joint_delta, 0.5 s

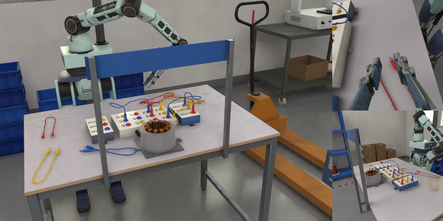R joints -42 68 38 84 -50 93 0, 277 313 915, 9 -72 -69, -99 -14 2, 30. Torso joints 451. Base. Camera 1983 -203 1546, -86 31 -41, 35 94 -3

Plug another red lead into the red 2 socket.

R398583458474429514480500 B500500500
